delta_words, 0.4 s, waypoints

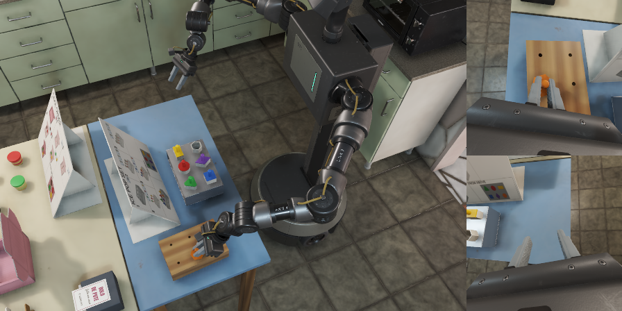R -227 1316 1308, -47 81 -35, -59 0 80, 52. L -101 1410 580, -57 81 -12, -19 0 98, 13. Camera 1501, 2 82 58, 100 -2 0

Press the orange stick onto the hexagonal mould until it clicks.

R right 0 L left 1 up 103 away 14 cw 1 close 7
